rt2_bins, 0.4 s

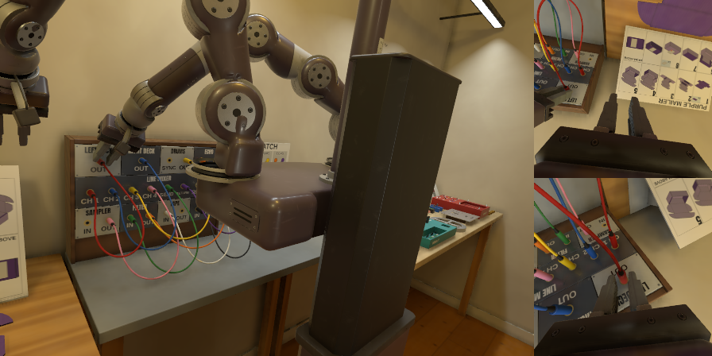R 471 288 296, 64 27 -72, -1 94 34, 22. L 316 471 365, 64 1 -77, 1 100 2, 22. Base. Camera -376 485 456, 72 -66 -21, -65 -75 12

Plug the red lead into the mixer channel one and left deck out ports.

0 100 100 159 101 128 129 197 128 128 128 128 128 128 194 128 128 128
